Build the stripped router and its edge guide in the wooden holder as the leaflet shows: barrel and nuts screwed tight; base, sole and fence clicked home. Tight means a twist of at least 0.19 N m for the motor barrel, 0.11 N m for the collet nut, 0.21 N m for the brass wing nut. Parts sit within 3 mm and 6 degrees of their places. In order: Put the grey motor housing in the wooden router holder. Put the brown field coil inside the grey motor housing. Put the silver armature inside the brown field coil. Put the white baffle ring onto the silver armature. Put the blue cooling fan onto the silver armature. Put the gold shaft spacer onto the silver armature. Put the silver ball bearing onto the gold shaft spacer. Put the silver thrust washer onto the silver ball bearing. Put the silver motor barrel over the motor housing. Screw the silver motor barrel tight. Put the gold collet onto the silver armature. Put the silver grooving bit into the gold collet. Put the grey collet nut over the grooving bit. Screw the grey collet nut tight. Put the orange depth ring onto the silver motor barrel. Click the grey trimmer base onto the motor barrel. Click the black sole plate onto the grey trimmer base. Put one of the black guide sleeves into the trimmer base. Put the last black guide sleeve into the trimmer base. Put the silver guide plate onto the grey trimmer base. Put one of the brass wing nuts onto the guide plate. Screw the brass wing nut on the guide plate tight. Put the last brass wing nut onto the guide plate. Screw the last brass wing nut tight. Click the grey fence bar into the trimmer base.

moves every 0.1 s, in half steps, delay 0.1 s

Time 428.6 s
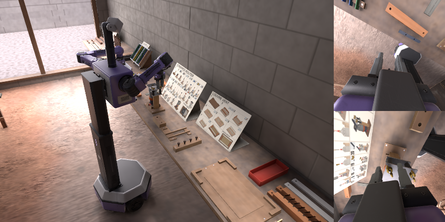C532 R482729710500600500448500415043e496641634 L385726787500600500572500430034e313672744

hold
hold
hold
hold
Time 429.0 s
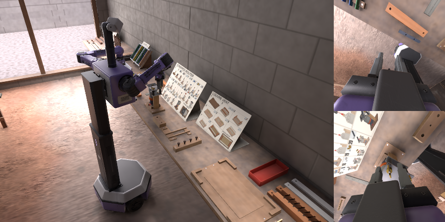C532 R482729710500600500466500406043e496642634 L385726787500600500572500430034e313672744

R500500500500500500460
R500500500500500500460
R500500500500500500460
R500500500500506500500
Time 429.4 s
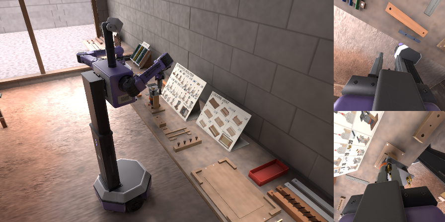C532 R482729710500600500466500406014e496642634 L385726787500600500572500430034e313672744

R500500500500534500500e494494503
R500500500500568500500
R500500500500608500500
R500500500500636500500
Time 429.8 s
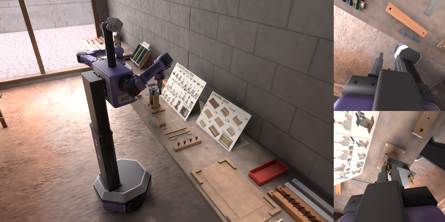C532 R482729710500600500447500415014e496641634 L385726787500600500572500430034e313672744

R500500500500652500500e488484504
R500500500500658500500
R500500500500662500500
R500500500500664500500
